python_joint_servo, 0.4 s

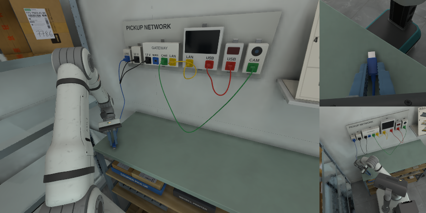R joints -44 41 100 -6 78 0, 369 269 18, -39 -51 -76, -75 66 -6, 15. Torso joints 469. Base. Camera 44 -264 549, 72 50 -49, 55 -83 -4
arm.servo_j([-0.769, 0.722, 1.751, -0.099, 1.367, -0.008])
arm.gripper.move(0.015)
torso.move(0.469)
base.move(0.000, 0.000, 0.000)

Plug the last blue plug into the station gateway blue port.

arm.servo_j([-0.769, 0.706, 1.752, -0.098, 1.381, -0.009])
arm.gripper.move(0.000)
